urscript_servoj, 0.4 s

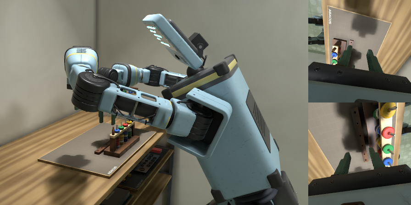R joints 126 9 -85 84 94 -96 -15, 516 12 130, 0 0 -100, -100 1 0, 50. L joints 139 33 -88 89 105 -102 -33, 542 168 230, 1 0 -100, 100 -1 1, 40. Torso joints 344. Base. Camera -96 1140 573, 32 -91 -26, -94 -34 5
servoj([2.1987, 0.1598, -1.4870, 1.4576, 1.6421, -1.6746, -0.2591]) # right
rq_move(140) # right
servoj([2.4308, 0.5681, -1.5342, 1.5447, 1.8266, -1.7735, -0.5711]) # left
rq_move(162) # left
set_torso([0.344])
set_base([0.000, 0.000, 0.0000])

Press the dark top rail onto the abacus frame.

servoj([2.0667, 0.1681, -1.5544, 1.4702, 1.5206, -1.5720, -0.2622]) # right
servoj([2.4244, 0.5696, -1.5372, 1.5481, 1.8238, -1.7687, -0.5705]) # left
set_torso([0.346])
set_base([0.000, 0.000, -0.0001])
